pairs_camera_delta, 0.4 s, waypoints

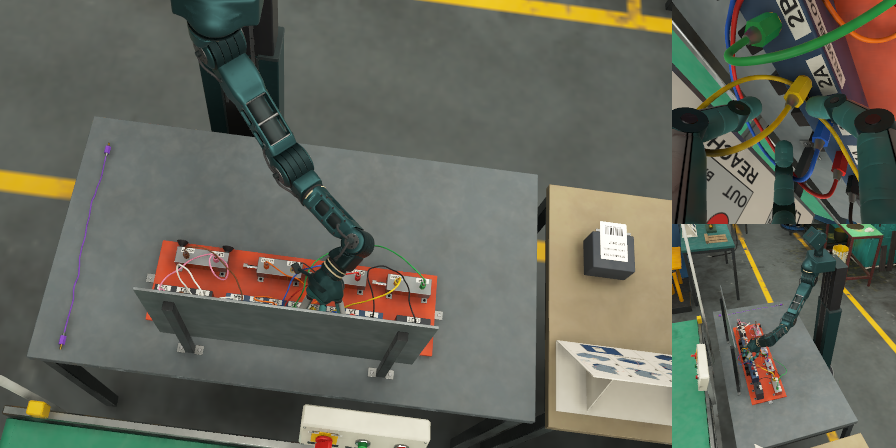R -38 241 1875, -11 79 61, 90 -18 41, 47, tips 0 -31 152, 27 16 153, -28 16 153. Base. Camera 1927, 6 -38 -92

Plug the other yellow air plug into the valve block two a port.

position x=-11 y=-19 z=+7 rotation rx=-0.1 ry=-0.1 rz=+0.0 grip=+1 thumb thumb_x=+0 thumb_y=+0 thumb_z=+0 index index_x=+0 index_y=+0 index_z=-1 middle middle_x=+0 middle_y=+1 middle_z=-1 | base forward=+0 left=+0 turn_left=+0.0
